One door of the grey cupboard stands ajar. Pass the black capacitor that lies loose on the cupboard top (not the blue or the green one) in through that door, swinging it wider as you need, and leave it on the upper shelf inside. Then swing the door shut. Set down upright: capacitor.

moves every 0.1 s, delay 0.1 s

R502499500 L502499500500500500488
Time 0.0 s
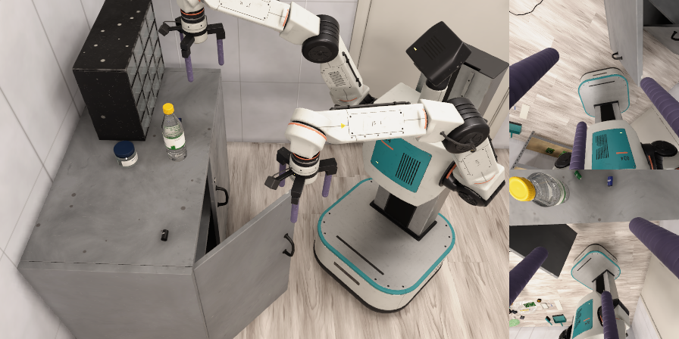C549 R456706528500600499433501574116e546683530 L526731422500600500433500574116e620686445

L496505506
L487514516500500500473
L479522525e483511504
L475526531500500500482e480514500
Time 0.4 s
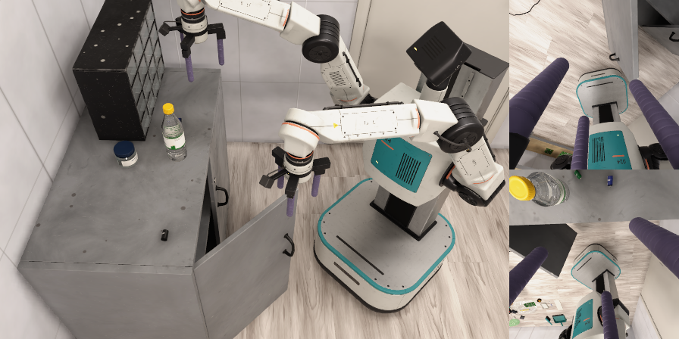C549 R456706528500600499433501574116e546683530 L523734425500600500433500574088e618687446

L473528533e477518496
R502498500 L473529533e475521494
L481521523e481519491
L493508510e491512487
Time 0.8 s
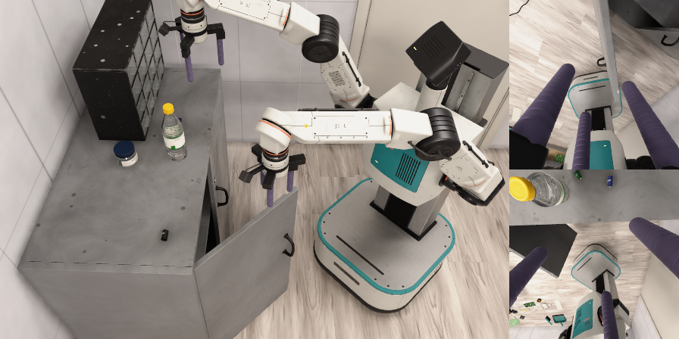C549 R456706528501600499433501574116e546683530 L509748441501600500433501574071e608694445

Le498507484
Le498507484
Le497509485
Le496509486
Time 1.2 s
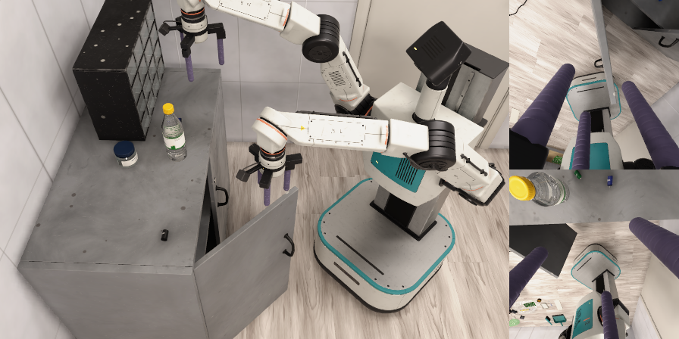C549 R456706528500600499433501574116e546683530 L508749442500600500433500574071e606698439

Le496510486
Le495511487
Le495511488
Le495511488
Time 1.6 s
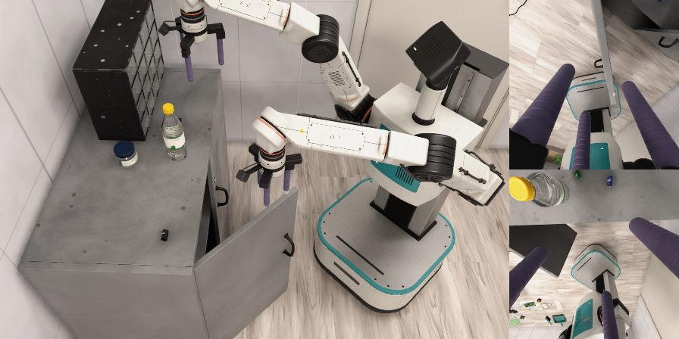C549 R456706528501600499433501574116e546683530 L508749442500600500433500574071e605701433

L499501503500500500483e493513492
L489512514e483517505
L478524527500500500463e474520518
L474532532e472523523
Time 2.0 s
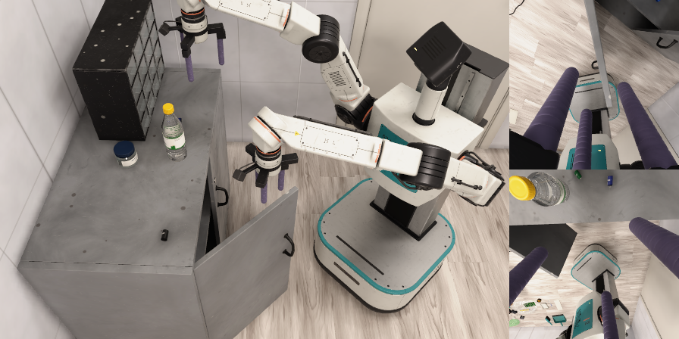C549 R456706527500600499433501574116e546683530 L505752446501600500433500574046e601706431

L476535530500500501495e475524521
L482540522e481522513
L489545514e487518502
L496548506e492515491
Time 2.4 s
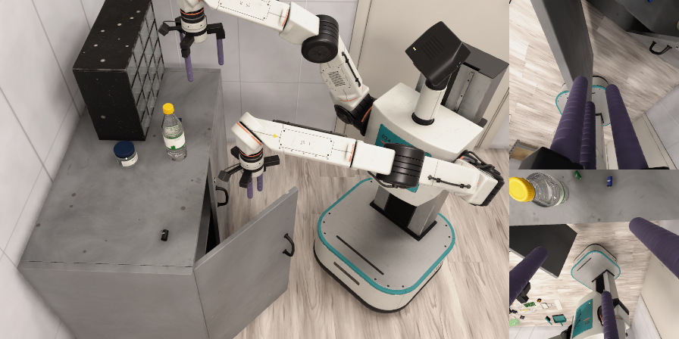C549 R456706528501600499433501574116e546683530 L495770458501600500433501574029e591716439

L502546500
L506535495
R502499500 L508522492
L512509489
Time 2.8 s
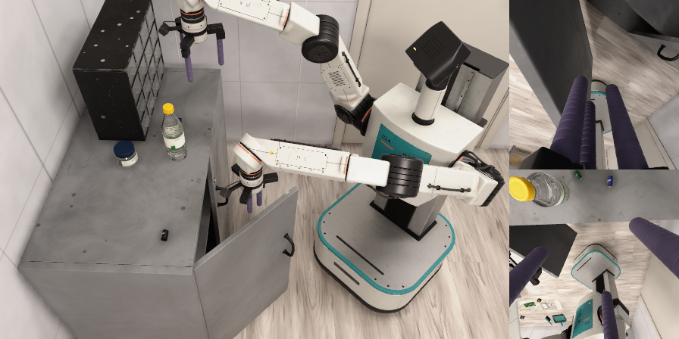C549 R456706528501600499433501574116e546683530 L495787458500600500433500574029e590719434

L516501486
L521498482e515493478
L524498478e518493474
L525499475e519493475
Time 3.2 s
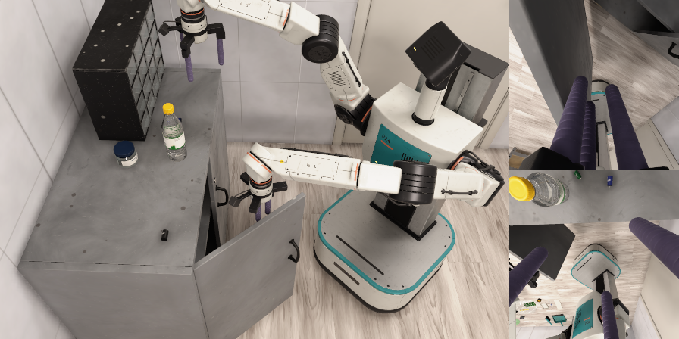C549 R456706528501600499433501574116e546683530 L501790452500600500433500574029e596716426

L524499474e518494478
L522499474e516497479
L519499475e515498481
L517499476e513500484
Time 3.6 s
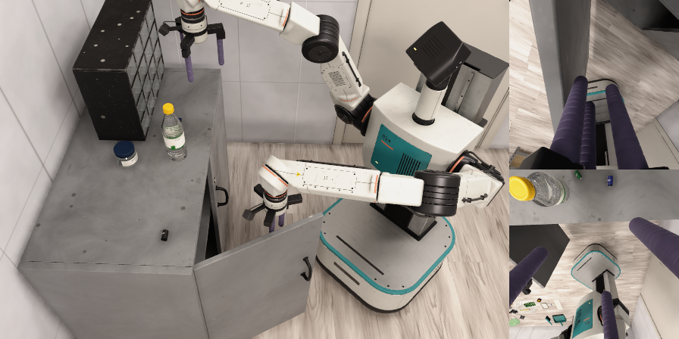C549 R456706528501600499433501574116e546683530 L512790439499600500433500574029e606712415

L515499477e512501486
L512499479e509502488
L510499482
L509499484
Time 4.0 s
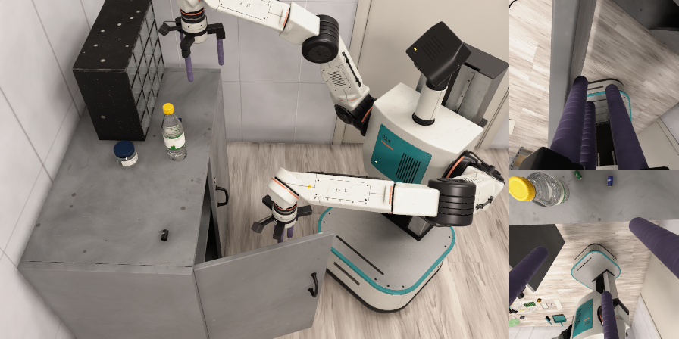C549 R456706528501600499433501574116e546683531 L518790429500600500433500574029e613712408

L508498485
L505498491
L502499497
hold
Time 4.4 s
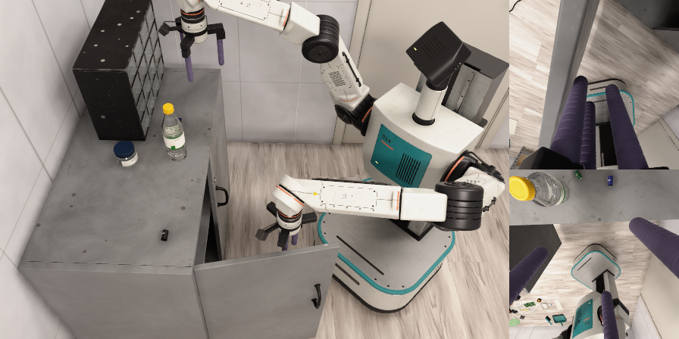C549 R456706528501600499433501574116e546683530 L520790424500600500433500574029e616711405

hold
hold
hold
L502498500
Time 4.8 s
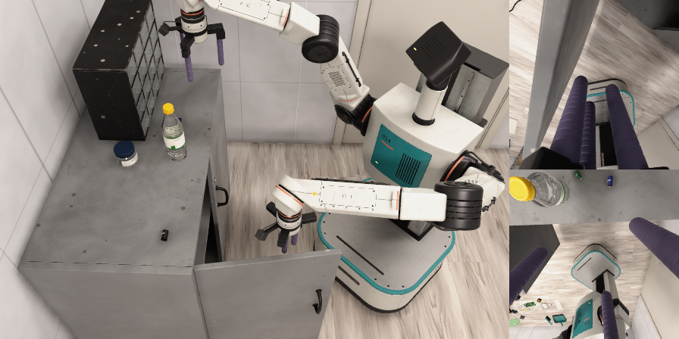C549 R456706528501600499433501574116e546683530 L520790424500600500433500574029e616711405

hold
hold
hold
R501497500 L502498500
R502493500e497496499 L502494500e498498499
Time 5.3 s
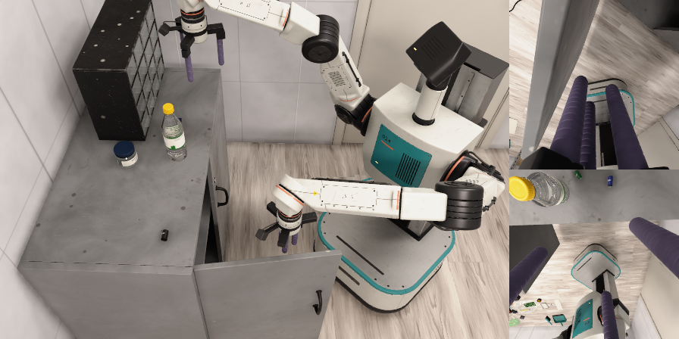C549 R456706528501600499433501574116e546683530 L520789424500600500433500574029e616711405

R502489500e498489498 L501488500e497492499
R502483500e498484498 L501483500e497486500
R502478500e497482500 L501479500e497483500
R502474500e495482501 L501475500e498480501
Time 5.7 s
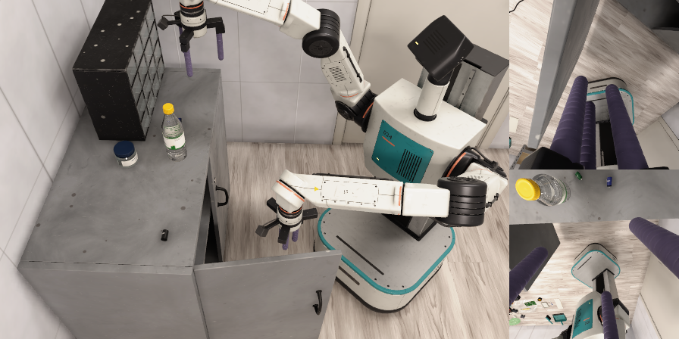C549 R456700528501600499433501574116e546678530 L520784424500600500433500574029e616707404

R501474500e494483501 L502474500e498480502
R501477500e495482500 L502476500e498481501
R502478500e496482500 L501478500e497481501
R502480500e497482499 L501480500e497483500
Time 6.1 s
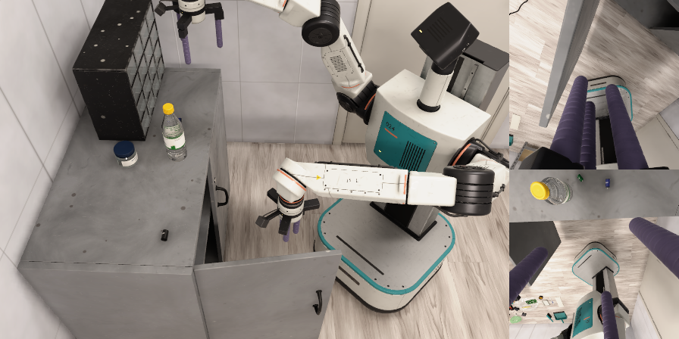C549 R456689528501600499433501574116e545669531 L520773424500600500433500574029e616697405

R502480500e497482499 L501480500e497483500
R502480500e498482499 L501481499e497483500
R502479500e497482499 L501479500e497482500
R502478500e496482499 L502479500e498482500
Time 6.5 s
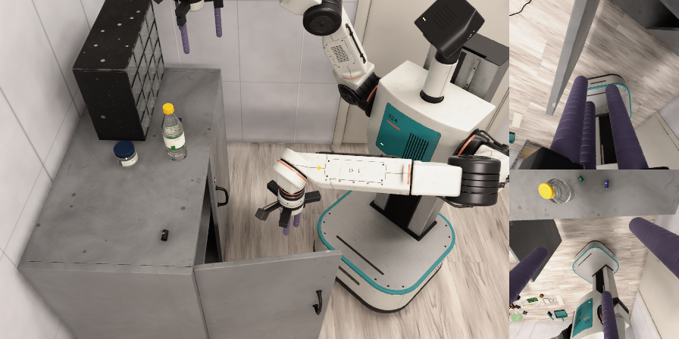C549 R456680528501600499433501574116e545660531 L520764424500600500433500574029e616688405

R501479500e496482499 L502479500e498482500
R501479500e497482499 L501479500e497482500
R502479500e497481499 L501478500e497482500
R502478500e497481499 L502479500e497482500
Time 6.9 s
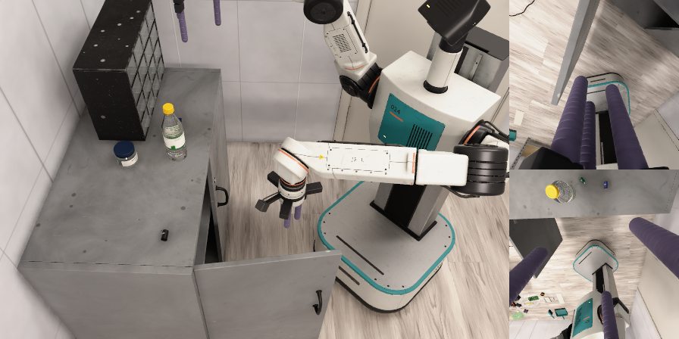C549 R456671528501600499433501574116e545651531 L520755424500600500433500574029e616679405

R502478500e497481499 L502479500e498481500
R502479500e498481499 L501479500e497482500
R502480500e498481499 L501480500e497483500
R502482500e499481497 L502483500e497483500
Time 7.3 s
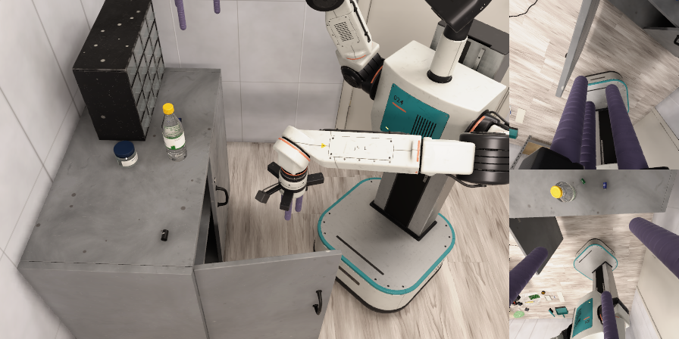C549 R456663528501600499433501574116e545642531 L520747424500600500433500574029e616670405

R502487500e500483496 L502487500e497487499
R502493500e499492498 L501493500
L501497500
hold
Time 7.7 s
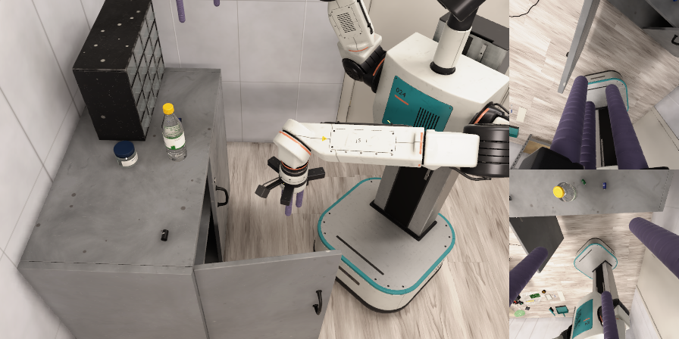C549 R456658528501600499433501574116e546634530 L520742424500600500433500574029e616663404

hold
hold
R500510488500492501496 L501505489502500503500
R498522476501484501492 L500512477505500507500
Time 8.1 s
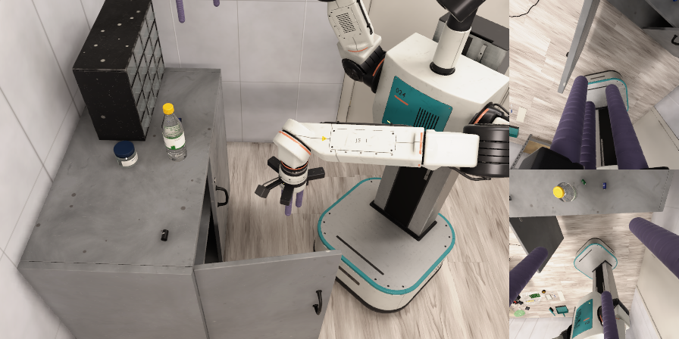C549 R456658527500600499432501573116e546635531 L520742424499600500433499574029e616663404

R497526469501482501500 L500517468507500509500
R496527470501482502487 L500519466507500510500
R496527473501482502500 L499519468507500510500e520528470
R496527474500481501487 L499518470507500511500e520531471
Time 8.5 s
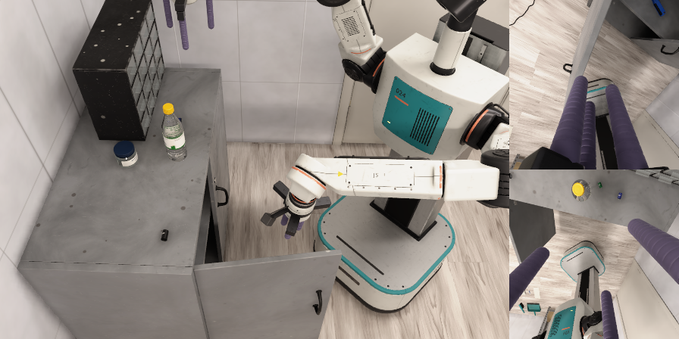C549 R454669516499600501416499554112e549635525 L519749412488599509434485573029e624671393

R496527473500481501500e495502501 L499520470507500511500e521532473
R496527472501482501496e493500509 L499523472508500511500
R496526472501482502500e490501511 L499526477507500511500
R495526472500481502495e487503511 L499527482506500509500
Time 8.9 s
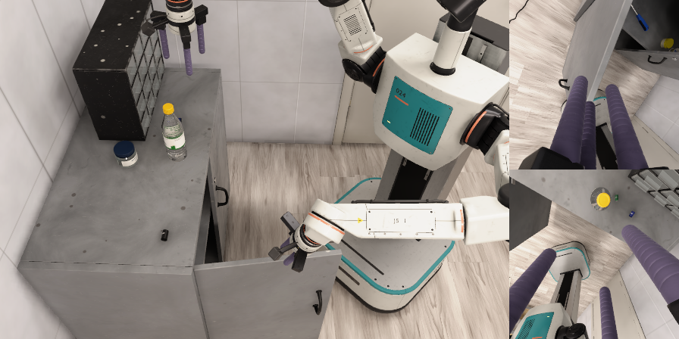C549 R451682503498600502404497527095e548635525 L518758398472594521438466570029e634684381

R495527472500481501500e483505510 L500528488505500507500
R495527473500482501496e483507505 L500529493503499506500
R495527473500482501500e482510503 L499529497503499505500
R496527473500481502496e481512500 L500529500503500504500
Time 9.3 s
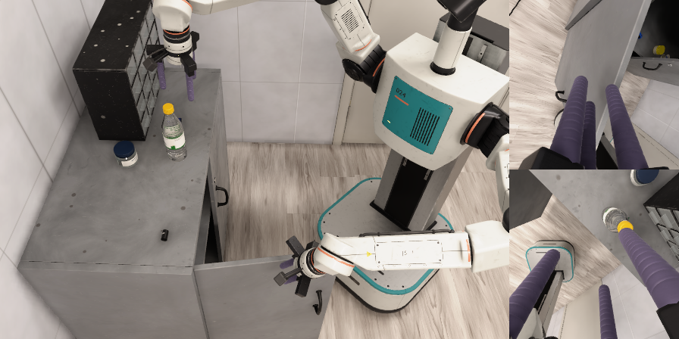C549 R449695490496600502400496498086e542637529 L518772392462588527442454567029e639696375

R495527472500481502500e484512494 L500530502503500505500
R496527472500482501496e484513489 L500529503503500505500
R496527472500482501500e480515493 L500527502502500504500
R496527473501481502496e479518494 L500524502502500504500
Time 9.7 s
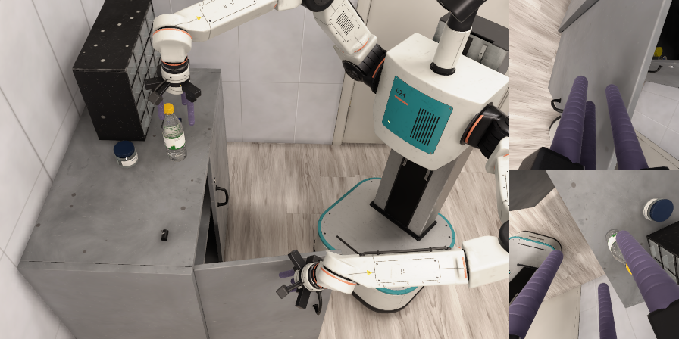C549 R446709476493600501406494466078e536641528 L517787393456584532446446565029e641706373

R495527473500481502500e482518489 L500514502
R495527472500481501495
R496526472500482501500
R496528472500482501496
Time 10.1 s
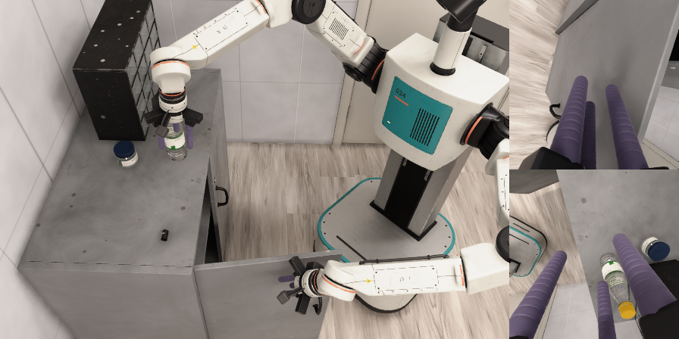C549 R443722463492600500420494440069e528648524 L517792393454582533447444564029e641711372

R495527472500481502500
R495527473500481502496
R496527473500482502500
R496528472500482501496 L501499501
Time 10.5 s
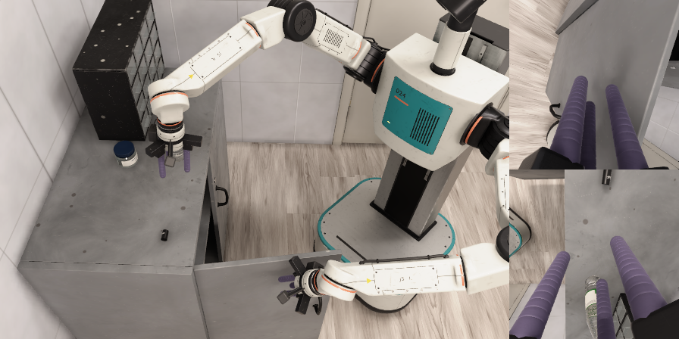C549 R441735451490600499441493420061e522657517 L517792393454582533447444564029e641711372

R496527472500481501500
R495528472500481502496
R495527472500482502500
R496527472501482502495
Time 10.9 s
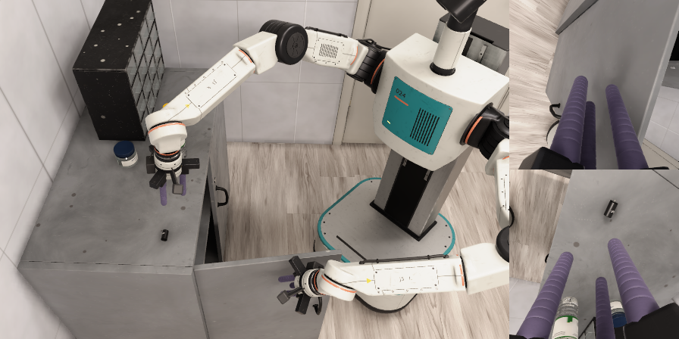C549 R438746439490599497463493407053e517669508 L517793393454582533447444564029e641711372

R496527473501482502500
R497525476500483501500
R499514486499490501500
R500503496499497501500
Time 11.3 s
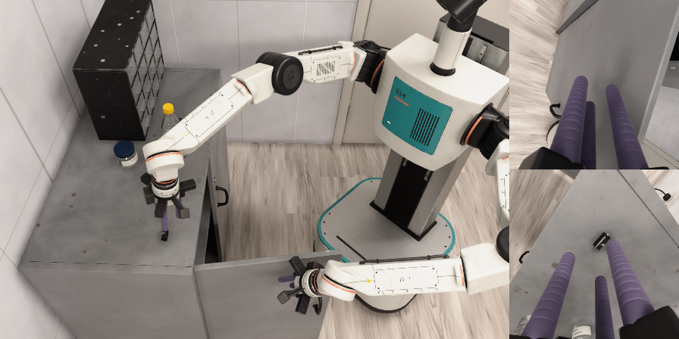C549 R436760426490599495492495400048e515687498 L517793393454582533447444564029e641711372

hold
hold
hold
hold
R503499503 L500499501
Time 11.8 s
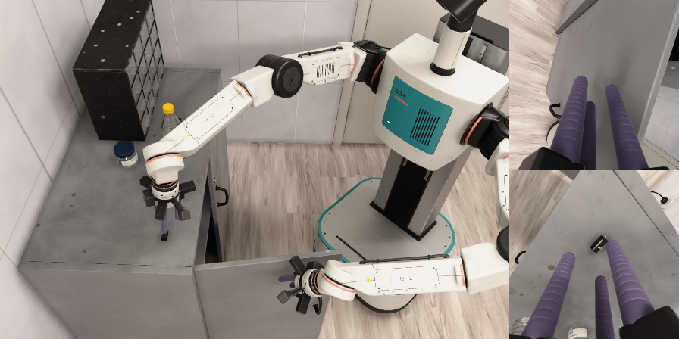C549 R436759425489599495493494400048e514689497 L517792393454582533447444564029e641711372

hold
R503498503 L500499501
hold
hold
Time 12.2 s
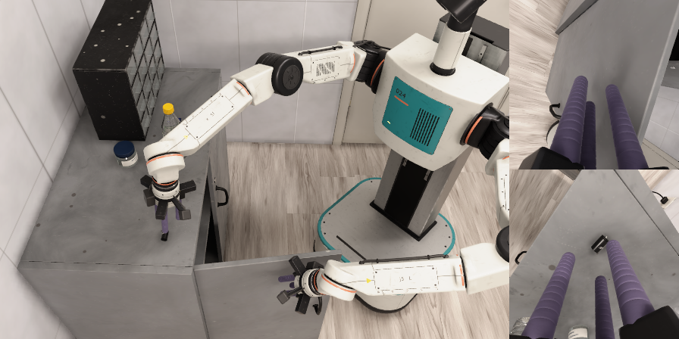C549 R436759426489599494493494400048e515687498 L517792393454582533447444564029e641711372

hold
R499508503500499500495
R496517505500499500489
R494521505500499500500
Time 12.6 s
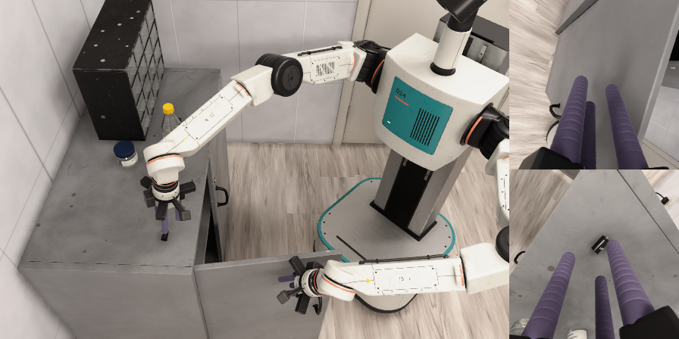C549 R435762426489599495494494400048e514688498 L517792393454582533447444564029e641711372

R495520504500499500500
R498517503500499500500 L501499501
R499513502
R500511502
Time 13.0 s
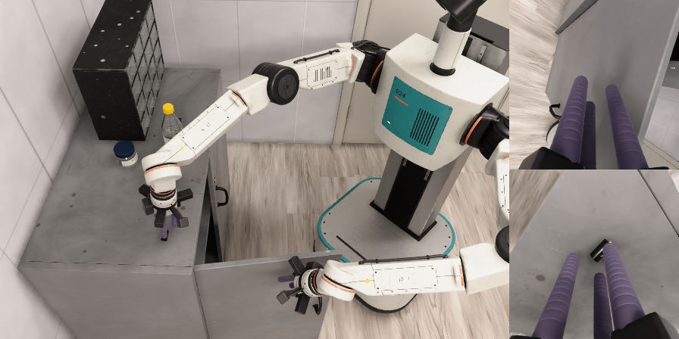C549 R433770427490599495495494400037e512695497 L517793393454582533447444564029e641711372

R501511501
R501506501
hold
R502502502500500500463
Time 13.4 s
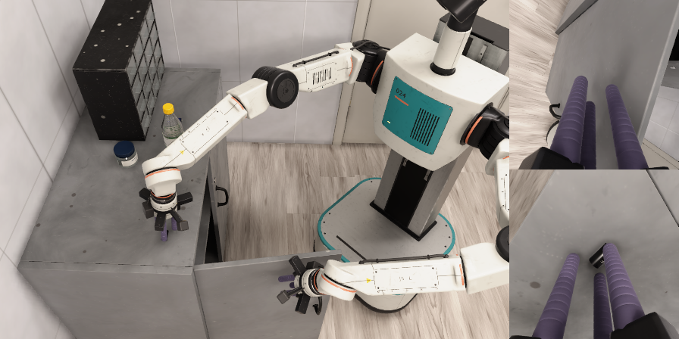C549 R432774427489599494495494400037e512698497 L517792393454582533447444564029e641711372

hold
hold
hold
hold
hold
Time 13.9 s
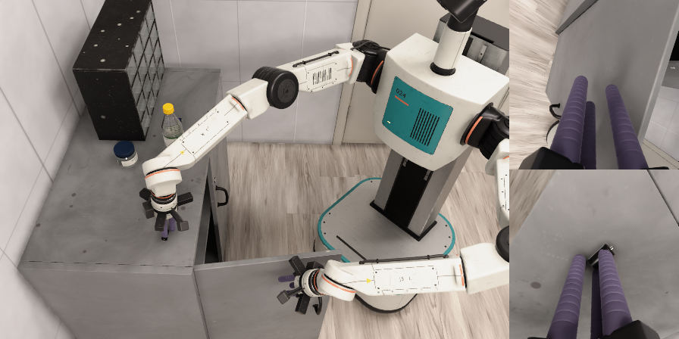C549 R433774427489599495495494400021e512698497 L517793393454582533447444564029e641711372

hold
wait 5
R503488502
R506474502e505487497
R513468507503499501500
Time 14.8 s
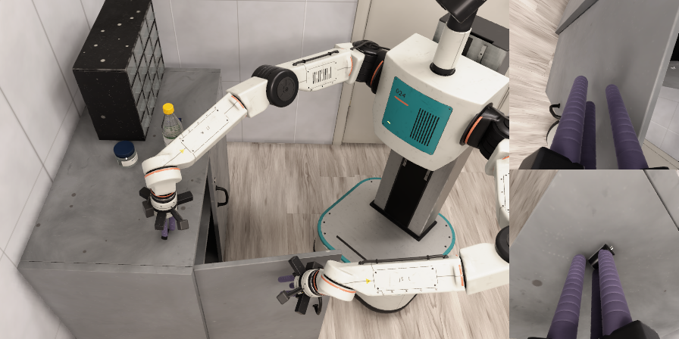C549 R433771427489599495495494400021e512697497 L517793393454582533447444564029e641711372

R520472513506498502500
R524481519509497503500
R526491523512496504500
R528498525514495505500
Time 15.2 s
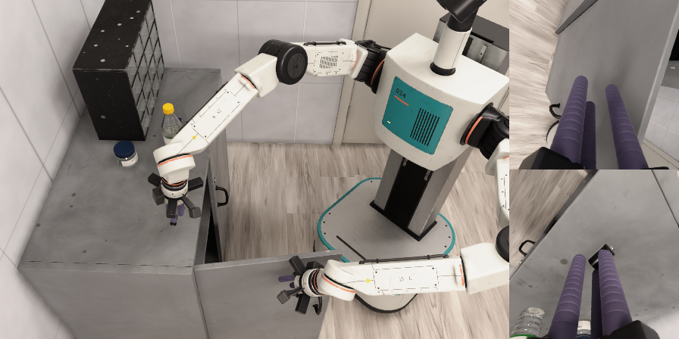C549 R441761433485599504499504400021e517679500 L517792393454582533447444564029e641711372

R531499528515494505500
R533498531517494505500e528475491
R535497532517494506500
R535499531517494506500
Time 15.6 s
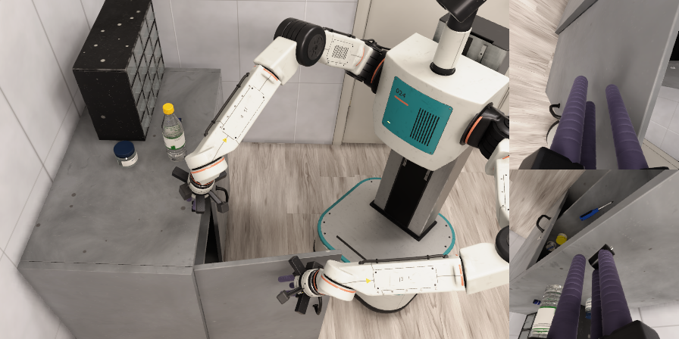C549 R455761445476594524507527404021e528664500 L517793393454582534447444564029e641711372

R532501530518495506500
R529504529518495506500
R526508527517494506500
R522513526517494506500
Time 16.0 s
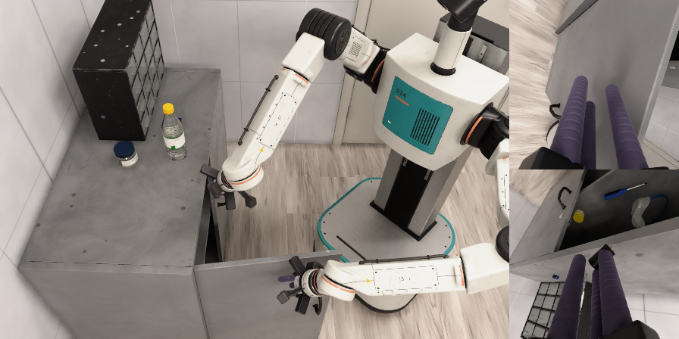C549 R469762458464582544512551415021e542655495 L517793393454582534447444564029e641711372

R519520525516492506500e508510485
R516527524514490506500e495513491
R510533522513489506500e491520487
R506538519513489506500e488528483
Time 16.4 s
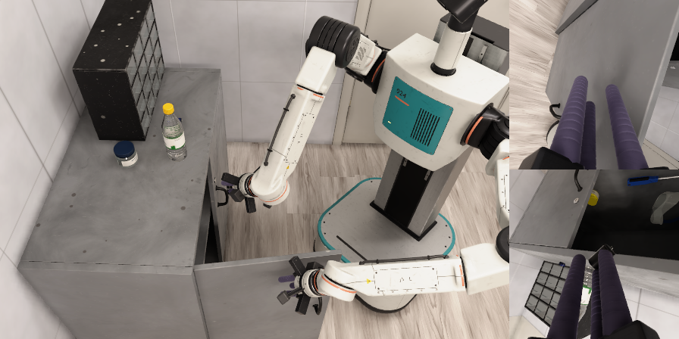C549 R476772468450566556516571431021e547657490 L517793393454582533447444564029e641711372

R503543517513489506500e482536482
R500545515513489507500e479543482
R499546513513488507500e482549480
R497546511512488506500e484553482
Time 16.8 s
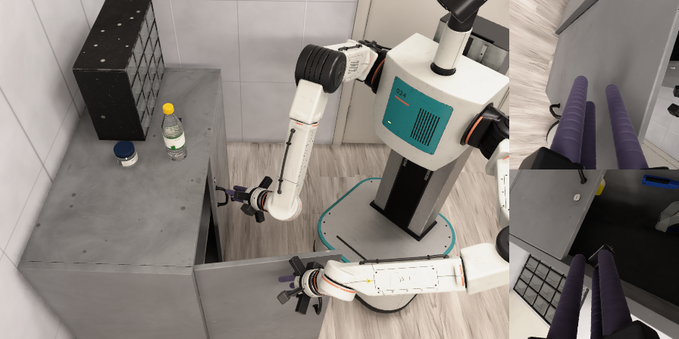C549 R477789475437551558519583448021e540672483 L517793393453582533447444564029e641711372

R495545509511488507500e487556484
R494546507511487507500e498559481
R492546503510486507500
R491544500510487508500
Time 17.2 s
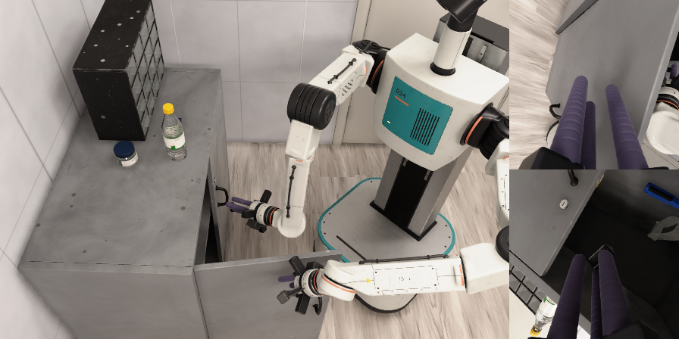C549 R475810479422533553517593468021e536696475 L517793393454582533447444564029e641711372

R490541498509487508500e503562494 Le497501501
R489539497509486507500e493560505
R485537498509487507500e492558511
R484535498508488507500e496557513
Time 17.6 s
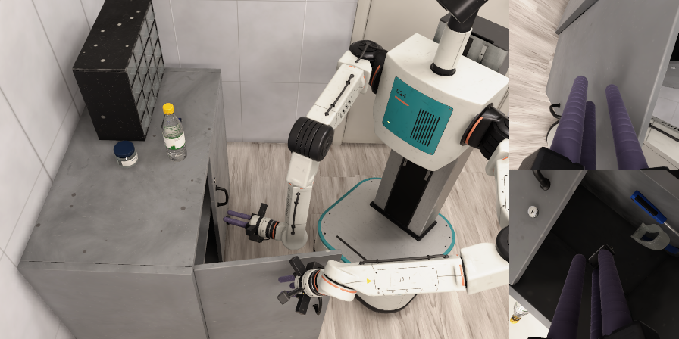C549 R470832477409514538510599488021e537723471 L517793393454582533447444564029e641711372

R478534497506490506500e495555518
R471534496505492504500
R470529497504493503500
R474521497503494503500
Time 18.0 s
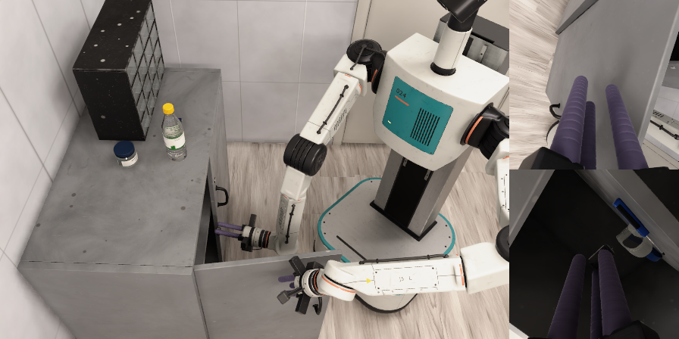C549 R459847476404503527502600498021e536748479 L517793393454582533447444564029e641711372

R483510499502496502500
R493502500
R498498500
hold
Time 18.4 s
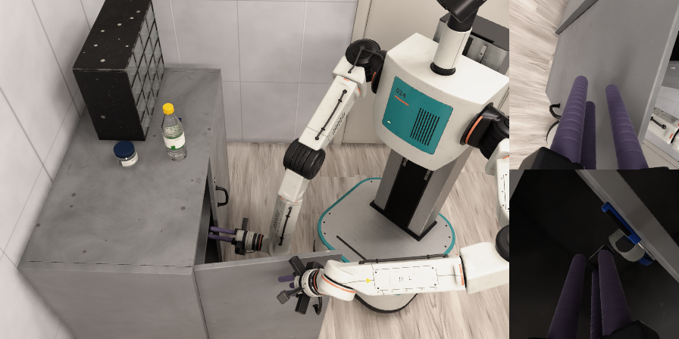C549 R454852475402500522500600501021e536758484 L517793393454582533447444564029e641711372

hold
hold
R499498500
R498498500
hold
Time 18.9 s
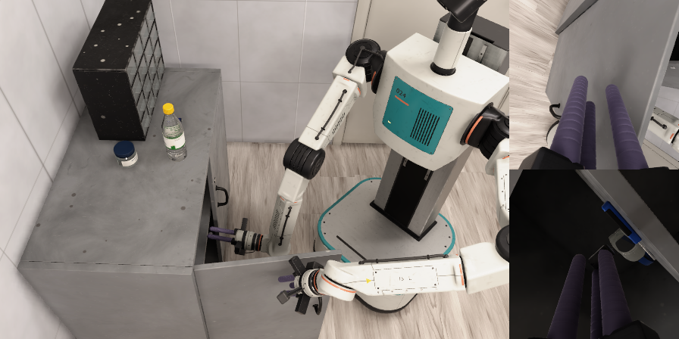C549 R453852475402500522500600501021e536758484 L517793393454582533447444564029e641711372

hold
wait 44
R488502502499500498500
R477506504498500496500
R474508506498500496500
